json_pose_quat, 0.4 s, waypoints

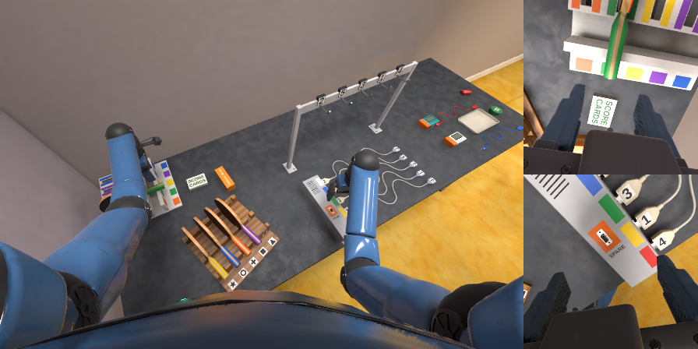R 500 -292 198, 0 0 -100, 0 -100 0, 94. L 586 464 202, 0 0 -100, 88 48 0, 54. Base. Camera 100 2 977, 53 1 -84, 3 -100 0
{"right": {"position": [0.500, -0.292, 0.198], "rotation": [0.000, 1.000, 0.000, 0.000], "gripper": 0.094}, "left": {"position": [0.586, 0.464, 0.202], "rotation": [0.000, -0.510, -0.860, 0.002], "gripper": 0.054}, "base": [0.000, 0.000, 0.000]}

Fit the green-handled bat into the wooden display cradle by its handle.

{"right": {"position": [0.500, -0.292, 0.169]}, "left": {"position": [0.585, 0.464, 0.174]}}
